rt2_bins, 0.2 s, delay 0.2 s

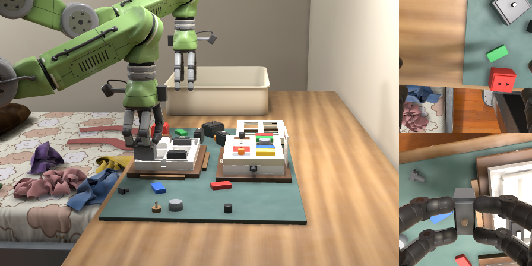R 413 -66 88, 0 -1 -100, 18 98 -1, 16, tips 18 -17 130, 18 15 130, -18 15 131, -18 -17 131. L 472 381 149, 0 0 -100, 0 -100 0, 126, tips 18 74 147, 18 -74 147, -18 -74 147, -18 74 147. Base. Camera 588 -1186 430, -5 96 -27, 100 5 -2

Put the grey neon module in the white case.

0 129 139 120 128 128 134 252 128 128 128 128 128 128 128 128 128 128 128 128 128 128 128 128 128 128 0 128 128 128 128 128 128 128 128 128 128 128 128 128 128 128
